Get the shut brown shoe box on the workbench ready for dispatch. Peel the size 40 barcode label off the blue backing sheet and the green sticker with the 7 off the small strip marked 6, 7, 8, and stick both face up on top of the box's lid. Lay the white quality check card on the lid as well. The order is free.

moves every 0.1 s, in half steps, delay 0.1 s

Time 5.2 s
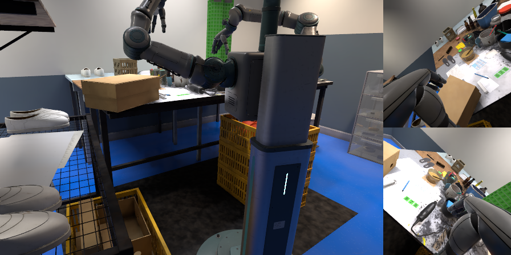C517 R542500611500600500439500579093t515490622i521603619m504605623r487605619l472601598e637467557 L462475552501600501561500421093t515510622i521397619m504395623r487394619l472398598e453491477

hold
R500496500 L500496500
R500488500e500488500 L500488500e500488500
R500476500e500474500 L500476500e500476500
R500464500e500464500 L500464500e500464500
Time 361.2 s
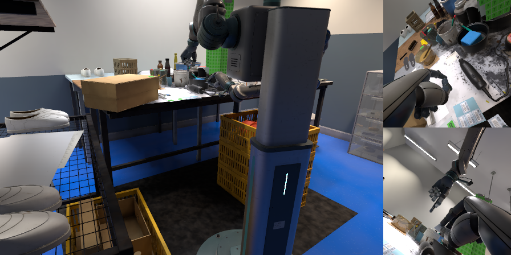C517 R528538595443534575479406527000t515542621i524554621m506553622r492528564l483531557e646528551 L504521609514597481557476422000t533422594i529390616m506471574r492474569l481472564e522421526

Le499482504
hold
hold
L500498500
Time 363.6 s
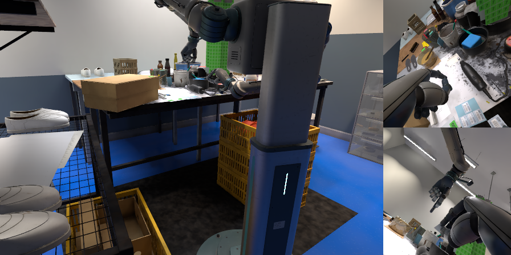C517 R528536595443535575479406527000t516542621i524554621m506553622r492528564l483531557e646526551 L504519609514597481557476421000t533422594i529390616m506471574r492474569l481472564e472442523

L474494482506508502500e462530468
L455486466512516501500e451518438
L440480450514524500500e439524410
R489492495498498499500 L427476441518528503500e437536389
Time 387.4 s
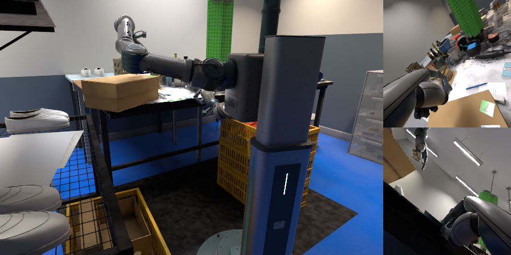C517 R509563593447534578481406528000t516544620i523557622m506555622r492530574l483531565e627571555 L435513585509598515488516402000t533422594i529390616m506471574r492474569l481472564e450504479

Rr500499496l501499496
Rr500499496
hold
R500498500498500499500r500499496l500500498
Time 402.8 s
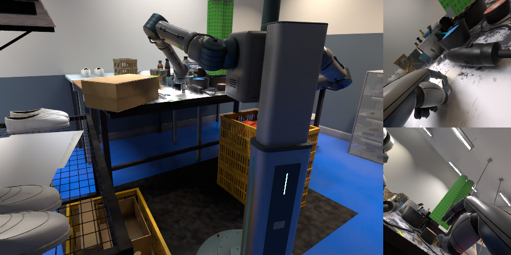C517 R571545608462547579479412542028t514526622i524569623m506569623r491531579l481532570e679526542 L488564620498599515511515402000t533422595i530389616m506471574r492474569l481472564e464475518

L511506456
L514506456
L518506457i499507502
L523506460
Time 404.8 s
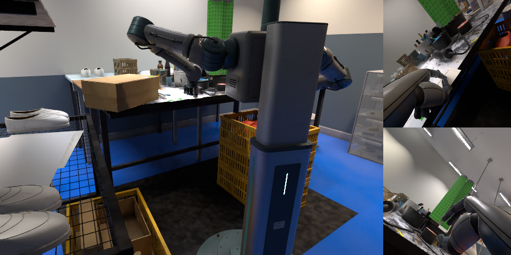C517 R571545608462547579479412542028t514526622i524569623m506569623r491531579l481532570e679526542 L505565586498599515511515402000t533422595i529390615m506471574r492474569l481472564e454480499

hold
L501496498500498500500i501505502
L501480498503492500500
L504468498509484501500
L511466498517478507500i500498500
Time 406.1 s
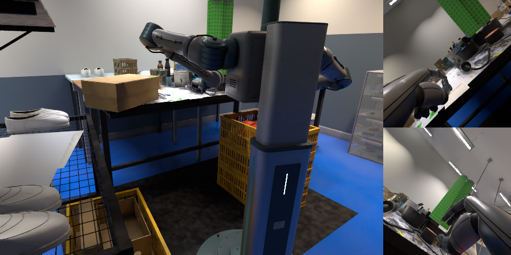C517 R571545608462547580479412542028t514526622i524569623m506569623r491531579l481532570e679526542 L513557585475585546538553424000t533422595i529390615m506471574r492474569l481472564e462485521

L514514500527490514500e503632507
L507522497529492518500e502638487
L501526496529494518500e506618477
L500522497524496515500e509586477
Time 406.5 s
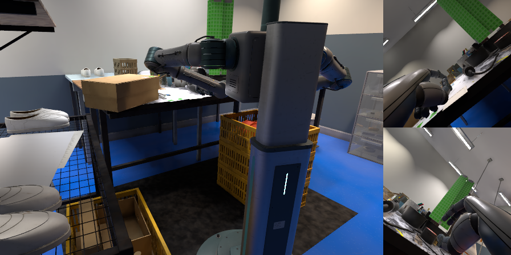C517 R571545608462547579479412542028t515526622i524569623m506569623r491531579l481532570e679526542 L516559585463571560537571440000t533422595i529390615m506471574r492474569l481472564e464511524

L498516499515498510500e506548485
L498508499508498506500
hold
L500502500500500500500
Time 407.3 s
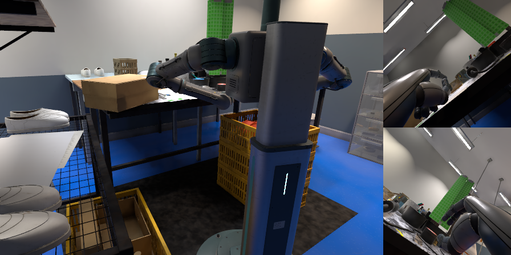C517 R571545608462547579479412542028t514526622i524569623m506569623r491531579l481532570e679526542 L516562585456560567532580450000t533424597i529390616m506471576r492474569l481472564e465523521

Lt490565528i496504503m500450547r500498504l501498503
Lt485573518i496506503m501437539r500496508l501498503
Lt488555506i497505503m501445521l501497506
Lt491531498i499502501m500471504
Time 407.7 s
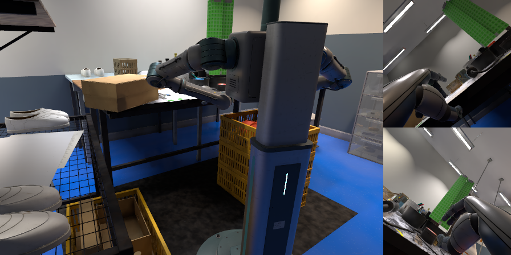C517 R571545608462547579479412542028t514526622i524569623m506569623r491531579l481532570e679526542 L516562585456560567532580450066t522489625i524395619m506421623r492471574l481470567e465523521

Lt495514497m500483499r499498502
Lm500490499
Lt499501499i500501500m500497499l501499500
Lt500490502i500505502m500506500r500501498l501500498
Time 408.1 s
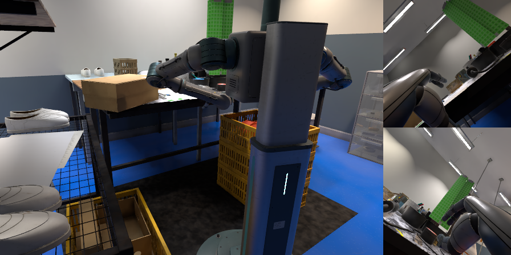C517 R571545608462547579479412542028t514526622i524569623m506569623r491531579l481532570e679526542 L516562585456560567532580450093t515510622i524396619m506397623r491468578l481468571e465523521

L499500502t500496501i500502501m500501500r500501500l501499500
Lt500483502i500508502m500507501r500501497l501500498e498504496
Lt500500499i500503501m500500499r500500501l501499501
Lm500501499
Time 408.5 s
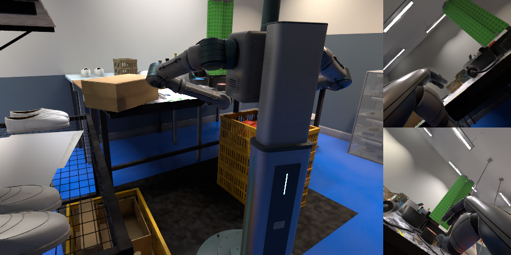C517 R571545608462547579479412542028t515526622i524569623m506569623r491531579l481532570e679527542 L516562585456560567532580450082t515499624i524402621m506402624r491469577l482468569e465524520

L498500503t500502499i500501500m500501499r500500501e499504494
L497500505t500503499i500501500
L497502505t500498499i500503501m500506500
L497502505i500504501
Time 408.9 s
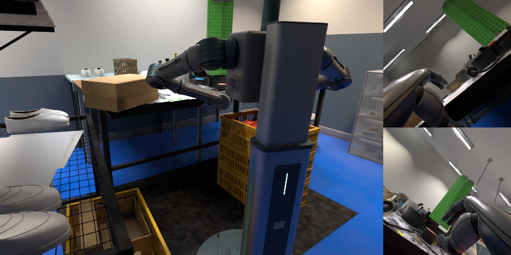C517 R571545608462547579479412542028t514526622i524569623m506569623r491531579l481532570e679526542 L515562586456560567532580450082t515502622i524404621m506404623r491469578l482468570e465524519

L498500506t500497499i500507501m500506500
L495500507t500496500i500502501m500505500
L495500507t500495500i500507501m500505500
L495500507m500505500
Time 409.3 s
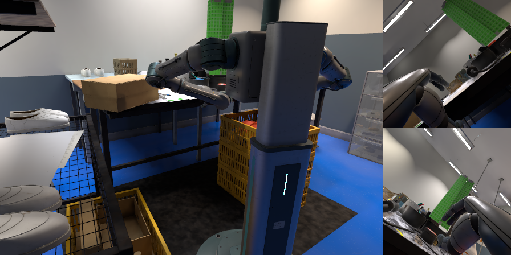C517 R571545608462547579479412542028t514526622i524569623m506569623r491531579l481532570e679526542 L515562587456560567532580450073t515498622i524409622m506410623r491469578l482468570e465523520

L497502508t500490500i500507500m500505500
L497502508t500493500i500505500m500505500
L495500507t500490500i500504500m500505500
L495500507i500505500m500505500
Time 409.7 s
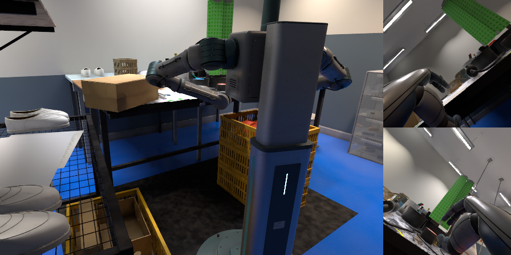C517 R571545608462547579479412542028t515526622i524569623m506569623r491531579l481532570e679526542 L514562589456560567532580450056t515488622i524417623m506417623r491469578l482468570e465522521

L495502507t500492500i500505500m500505500
L495502507i500505500m501505500
L497500505t500493500i500505500m501505500
L497500505i500505500m500505500
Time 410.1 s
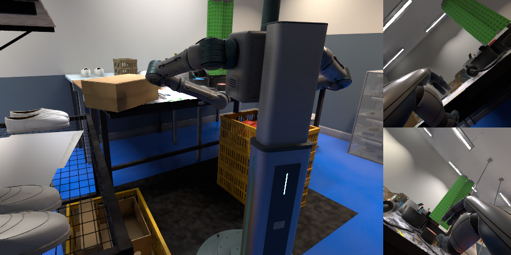C517 R571545608462547579479412542028t514526622i524569623m506569623r491531579l481532570e679526542 L513563590456560567532580450044t515481622i524423623m506422623r491469578l482468570e465521521

L498500506t500494500i500505500m500505500
L499500504i500505500m500505500
L498500503i500505500m500505500
Lt500496499
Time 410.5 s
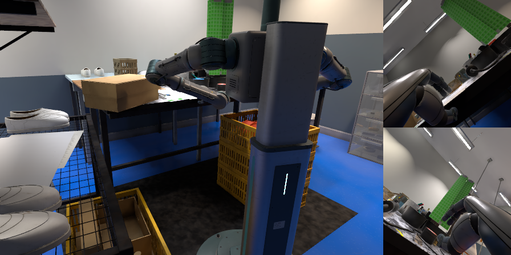C517 R571545608462547579479412542028t514526622i524569623m506569623r491531579l481532570e679526542 L512563591456560567532580450031t516475622i524429623m506429623r491469578l482468570e465520521

Lt499499500
Lt500492498i500504499m500504499r500500498l501500500
Lt500501500i500499500m500500501r500499500l500500501
Li500499500m500499500r500499500
Lr500500501
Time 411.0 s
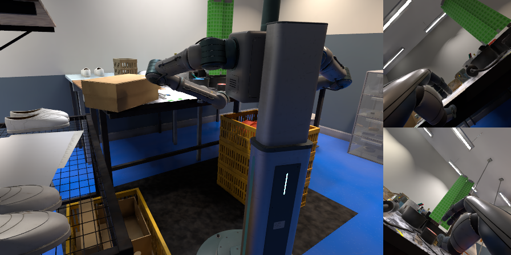C517 R571545608462547579479412542028t514526622i524569623m506569623r491531579l481532570e679526542 L512563591456560567532580450024t515471621i524432623m506432623r491468578l482468570e465520521

L499502502r500501500
L495502507
L494502513t500498500m500501500r500500499
L494502513t500494499i500502500m500503500r500500497l501500498
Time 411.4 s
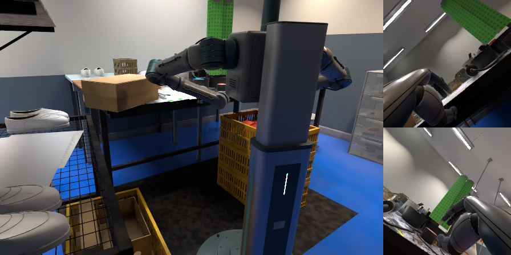C517 R571545608462547579479412542028t514526622i524569623m506569623r491531579l481532570e679526542 L511563592456560567532580450028t515474622i524431623m506431623r491469579l481468571e465519522

L495500511t500499500i499500500m500501500r500500499l501500500
Li500501500
Lt500503501i500499500
Lt500500501i501502500m500502500
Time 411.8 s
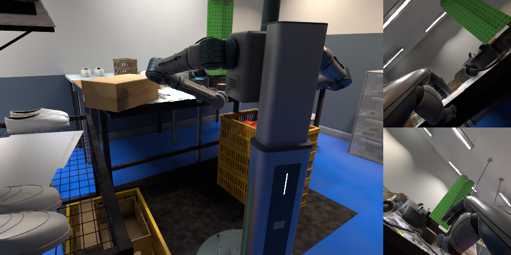C517 R571545608462547579479412542028t514526622i524569623m506569623r491531579l481532570e679526542 L511563594456560567532580450026t515473622i523432623m506432623r491469578l482468570e465518522

Lt500497500i500501500
L499500502t500498500
Lt500495499i500502500m500502500
Lt500501500i500501500m500500501
Lt500498500i500502500m500503500
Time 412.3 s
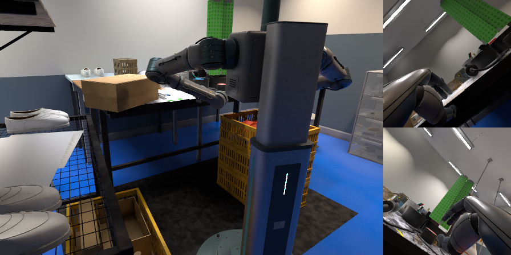C517 R571545608462547579479412542028t515526622i524569623m506569623r491531579l481532570e679526542 L510563594456560567532580450020t515470622i524434623m506436623r491469578l482468570e465518522

Li500501500m500501500
Lt500493498i500503499m500504498r500500498l501500499
Lt500499500i500501500m500501500r499500500l500500501
Lt500494498i500503499m500504499r500500498l500500499
Lt501490496i499505499m500506498r500501496l501501497
Lt500502500i500500501m500499500r501500500l501499501
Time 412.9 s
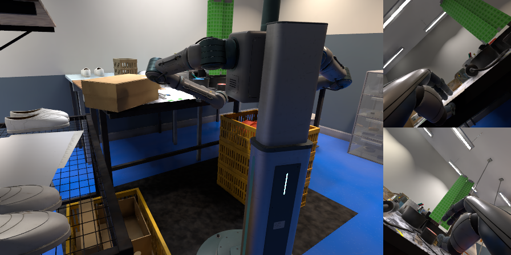C517 R571545608462547579479412542028t514526622i524569623m506569623r491531579l481532570e679526542 L510563594456560567532580450012t515465621i524437622m506439622r491469577l481468570e465518522

Lt500498500i500500501m500501500r500500499l501500500
Lt501494498i500503499m500503499r500501496l501500498
Lt501487495i499507498m499507497r500501496l502501496
Lt499504502i501500500m500499501r500500502l500499502
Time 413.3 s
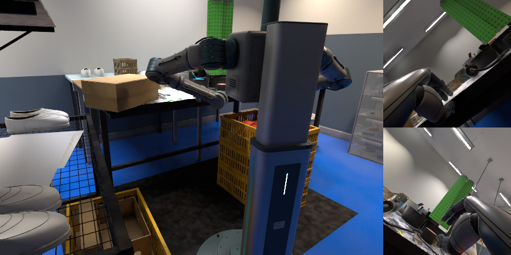C517 R571545608462547579479412542028t514526622i524569623m506569623r491531579l481532570e679526542 L510563594456560567532580450003t516459619i523440622m506442621r492469575l482469567e465518522

Li500496501m500497502
Lt500500501i500499500m500500501r500500501l500499503
Lt502489496i499505499m500505498r500501496l501500497
Lt502484493i499508498m500508496l502501496
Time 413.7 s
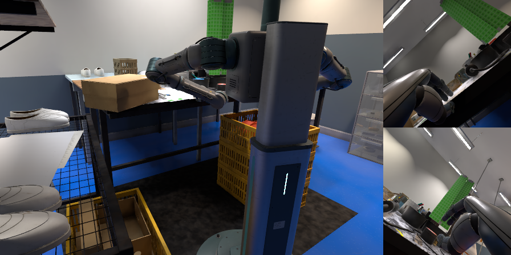C517 R571545608462547579479412542028t514526622i524569623m506569623r491531579l481532570e679526542 L510563594456560567532580450007t515462621i523439622m506441622r492469577l482468569e465518522

Lt499505502i501500500m500498501r499499502l500499502
Lt499503502i500497501m500500501r499499503l500499504
Lt500496499i499500500m499503499r500500499l500500501
Lt502486494i499505499m499507497r500501496l501501496
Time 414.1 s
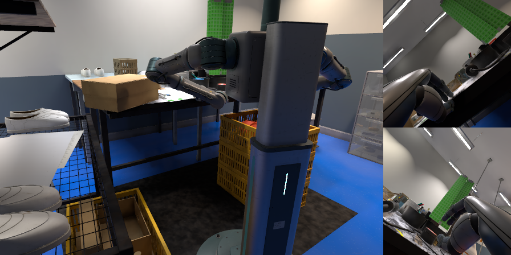C517 R571545608462547579479412542028t514526622i524569623m506569623r491531579l481532570e679526542 L510563594456560567532580450006t515461621i523440622m506441622r491469578l482468569e465518522

Lt502485493i499507498m499508496l502501496
Lt502488495r500501496l502500496
Lm500508497r500501496l502500496
Lt501489496r500501496
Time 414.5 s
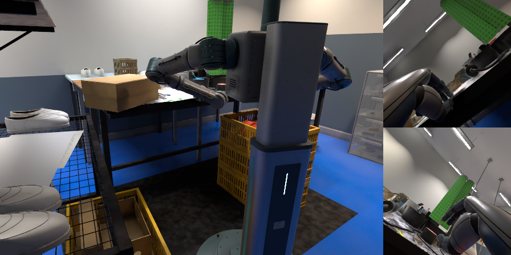C517 R571545608462547579479412542028t514526622i524569623m506569623r491531579l481532570e679526542 L510563594456559567532580450000t515457619i523442622m505443622r491470574l483469565e465518522

Lr500501496l500501496
Lr500501496l500501496
hold
L500498500m500509496r500501496l500500498
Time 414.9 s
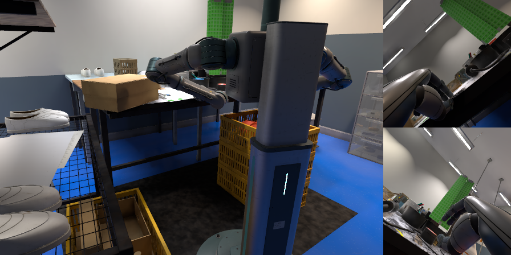C517 R571545608462547579479412542028t514526622i524569623m506569623r491531579l481532570e679526542 L510563594456559567532580450000t515457620i523442622m506443622r492471569l483470559e465518522

L500494500
L499488502i499505499r500500496l500499499
L499482502
L498476503
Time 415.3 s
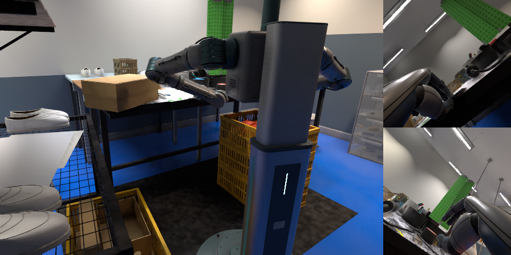C517 R571545608462547579479412542028t514526622i524569623m506569623r491531579l481532570e679526542 L510561594456560567532580450000t515456620i523443622m507443622r492472566l483469557e464517522

L495474507t501489495i500506498m499510496r500499498
L494468508
L493462510
L496460509
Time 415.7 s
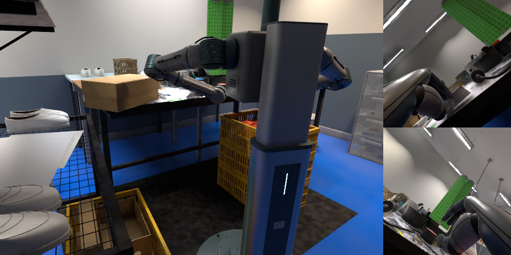C517 R571545608462547579479412542028t514526622i524569623m506569623r491531579l481532570e679526542 L509555596456560567532580450000t516455620i523443622m507445622r492471564l483469556e463513521

L496462509
L497474505
hold
hold
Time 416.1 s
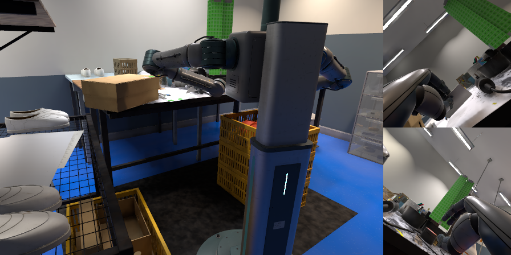C517 R571545608462547579479412542028t514526622i524569623m506569623r491531579l481532570e679526542 L509548597456560567532580450000t516455619i523443622m507445622r492471564l483469556e461509521

hold
L489486505500498500500
L477468508500494500500
L464448509500490500500
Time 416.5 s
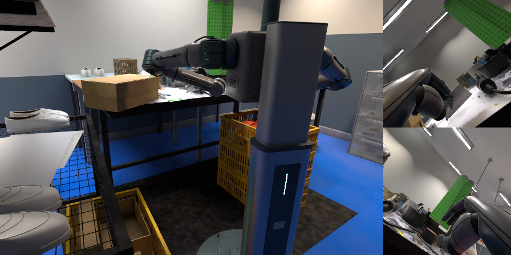C517 R571545608462547579479412542028t514526622i524569623m506569623r491531579l481532570e679526542 L507546598455560567533580450000t516455619i523443622m507445622r492471564l483469556e460507520

L455432512500488500500
L451428514500488500500
L449430513500488500500
L444434507500486500500
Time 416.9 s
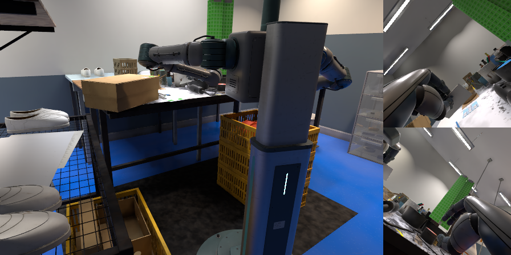C517 R571545608462547579479412542028t514526622i524569623m506569623r491531579l481532570e679526542 L498534600451560563537580453000t516455619i523443622m507445622r492471564l483469556e458502516

L437440499500486500500
L430450492500486500500
R497500498 L423460485500484500500
R483504490502498501500 L421468481502484501500
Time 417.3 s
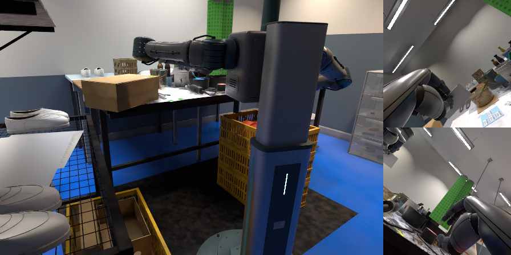C517 R571545608462547579479412542028t514526622i524569623m506569623r491531579l481532570e679527542 L482519600444560557542580457000t516455619i523443622m507445622r492471564l483469556e453495504

R462510481502496501500 L420472478502486501500
R439518469503494502500 L421474476500486500500
R421522459505492503500 L420472475500484500500
R415524457506492502500e440568509 L420474475500484500500
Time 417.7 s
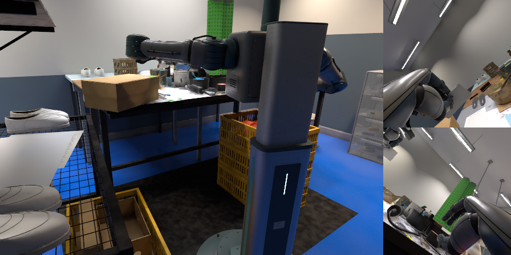C517 R561547603458545579479411539028t515526622i524569623m506569623r491531579l481532570e671536545 L464513594438560550547580463000t516455619i523443622m507445622r492471564l483469556e450495492

R414524456506490502500e436566504 L418476474500486500500
R415524454507490505500e433558504 L420482468500486500500
R415524454507490505500e432552503 L423488460500488500500
R415522457505490503500e431546500 L427498454500490500500
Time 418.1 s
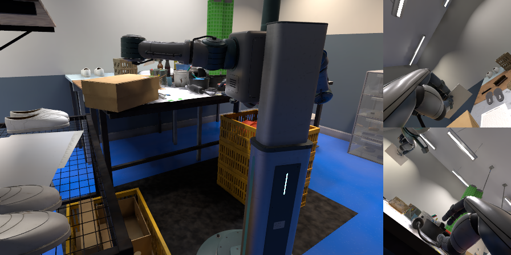C517 R542552593452540578478408533028t515526622i524569623m506569623r491531579l481532570e656549546 L446508588433560543551580468000t516455619i523443622m507445622r492471564l483469556e449497479

R415520454503490502500e430540499 L431504449502492501500
R415518454502490501500e429534496 L434508444502494501500
R415518454502490501500e430530495 L434512441500494500500
R416518453502488501500e430526495 L434516441500494500500
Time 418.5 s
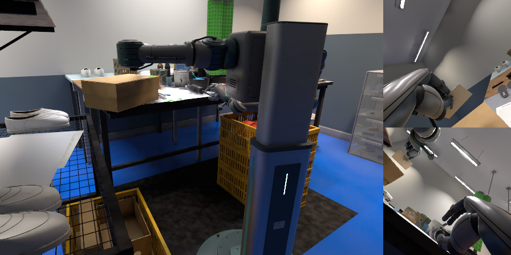C517 R523556583446537575478407529028t514526622i524569623m506569623r491531579l481532570e640557545 L431509576430560540552580471000t516455619i523443622m507445622r492471564l483469556e451502463

R416518453502488501500e429522494 L439520444500494500500
R416516455502488501500e427516492 L449528451t501491496m498509495
R414516456502488501500e424512490 L461536462498498499500
R412516462502490501500e423506492 L478536479498498499500
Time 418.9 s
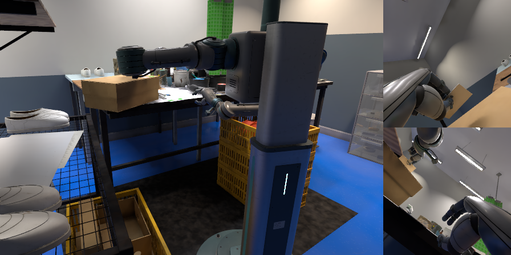C517 R504560573439535571476406526028t515526622i524569623m506569623r491531579l481532570e624561543 L419515564429560537553580472000t516455619i523443622m506445622r492471564l483469556e455506451

R415516474499490502500e423500495 L492530494
R436510501e443492501 L499520502
R458502522e463488508 L502514501498500499500
R481500521 L502508501
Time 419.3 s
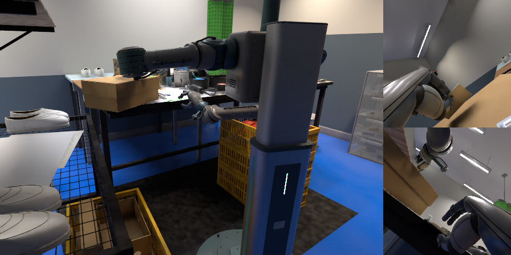C517 R487563570435534568476406524028t515526622i524569623m506569623r491531579l481532570e610560543 L417520563429561536554580472000t516455619i523443622m506445621r492471564l483469556e455505451

R497500508
hold
hold
L503506500499500494500
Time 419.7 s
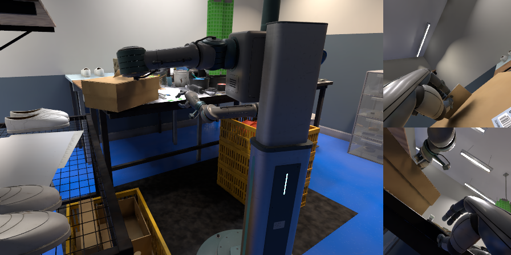C517 R486563571435534568476406525028t515526622i524569623m506569623r491531579l481532570e610560543 L417521563429561536554579472000t516455619i523443622m506445621r492471564l483469556e455505451

L504512498495500489500
L506514495492500487500
L508516496493500485500
L507516497495500487500
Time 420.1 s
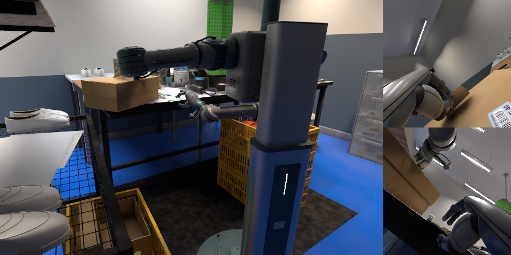C517 R486563572435534568476406525028t515526622i524569623m506569623r491531579l481532570e610560543 L418524562434567533560574469000t516456620i523443621m506445621r492471564l483469556e455506450

L504514498495500489500t500492497i499504499m500506497
L502506497t500497499i500501500m500502499
L500500497498500496500t500500499i500498500m500499500r500500501
Lt500501499i501496500m500498500r499500500
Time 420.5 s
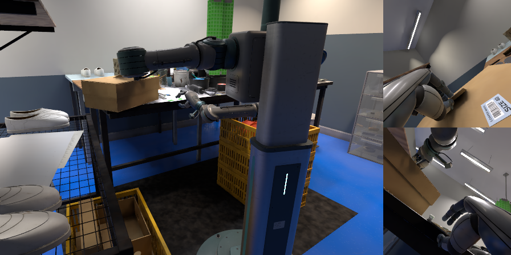C517 R486563572435535568476406525028t515526622i524569623m506569623r491531579l481532570e610560543 L419526562439572532564569467000t516458621i523444622m506445622r492471564l483469556e456506450

L500498500500500500500i500497500m500498500r500500499
L503498500r500500499
L507500497i500502499
L512500494i500505499
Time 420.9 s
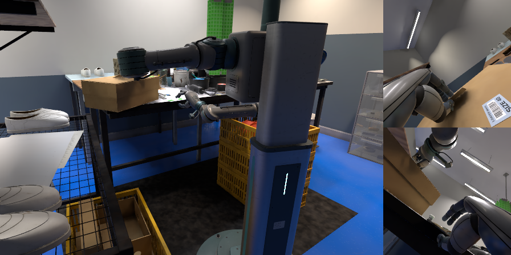C517 R486563572435535568476406525028t515526622i524569623m506569623r491531579l481532570e610560543 L420526561439573531565569467003t516459620i523441622m506442622r492471565l483469557e456506450

L516500492
L519498491498500499500
L521496491498500496500
L521494491497500493500i499502500
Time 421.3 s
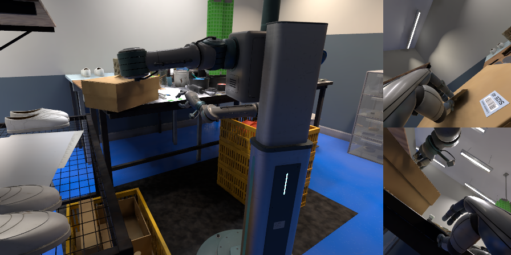C517 R486563572435535568476406525028t515526622i524569623m506569623r491531579l481532570e610560543 L423526560439573531565568466001t515460620i524444621m506442622r492471565l483469557e456506449

L519490491497500493500
L511494495498500496500t501498500i499503500
hold
L500500500
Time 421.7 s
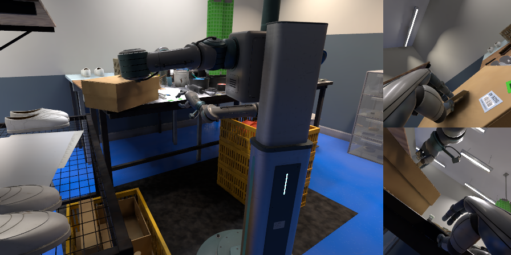C517 R486563571435534568476406525028t515526622i524569623m506569623r491531579l481532570e610560543 L427524558442576530568565465001t515460620i523445621m506442622r492471565l483469557e457507447

hold
Lt501498499
hold
hold
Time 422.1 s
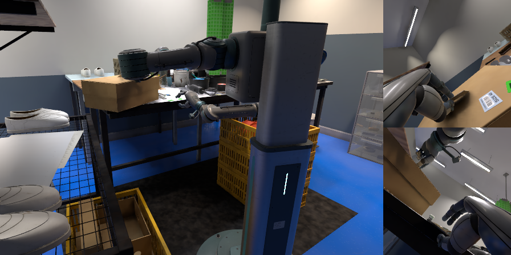C517 R486563571435534568476406525028t515526622i524569623m506569623r491531579l481532570e610560543 L427524558442576530568565465001t516459620i523445621m506442622r492471565l483469557e457507447

Lt501497499
Lt500500499i500499500m500497500
L496500502t500501499
L493500503t500504499i501498500m500496500r500500501
L493500503t500510500i501489501m500494500r500500503l499499504
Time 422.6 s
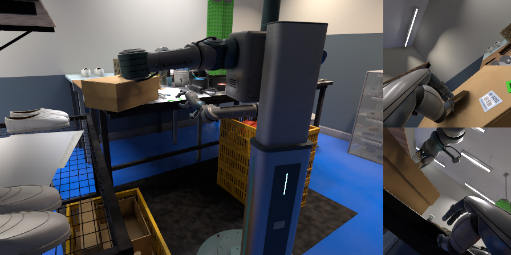C517 R486563571435534568476406525028t515526622i524569623m506569623r491531579l481532570e610560543 L426524558442576530568565465003t516460620i523445621m506440622r492471565l483469557e457507447

L495498504t500510502i501490501m500494501l500500508
Lt499511502i500488501m500492501r499498508l500500510
L497498500t499508502l500500506
Lr499499506
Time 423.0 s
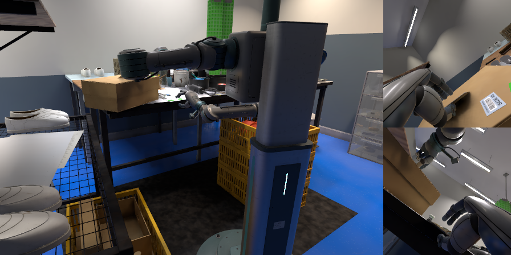C517 R486563572435535568476406525028t515526622i524569623m506569623r491531579l481532570e610560543 L425524559442576530568565465024t515472621i524433623m506432623r492470572l482469564e457507448

L503500500i500498500r500499503l500499502
L510500497r500499503l500499502
L516500492r500499503l500499505
L521500488
